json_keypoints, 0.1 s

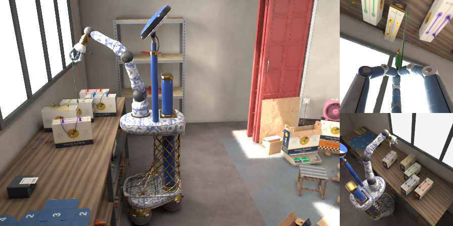R 546 21 584, 55 4 -83, 9 99 11, 0, tips 0 -7 133, 9 7 134, -6 3 134. Base. Camera -28 2340 1039, -6 -93 -36, -100 7 -1
{"arm": {"points": [479.8, 15.7, 684.2, 545.4, 10.7, 583.4, 547.2, 30.6, 585.5], "thumb": [0.0, -6.6, 133.1], "index": [9.1, 6.6, 133.6], "middle": [-5.6, 2.8, 133.6]}, "base": [0.0, 0.0, 0.000]}

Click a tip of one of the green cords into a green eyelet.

{"arm": {"points": [483.0, -38.0, 680.6, 548.3, -52.5, 580.5, 552.0, -32.9, 582.1], "thumb": [0.0, -0.4, 129.3], "index": [1.0, 0.3, 127.4], "middle": [2.6, -2.0, 126.7]}, "base": [0.0, 0.1, 0.000]}
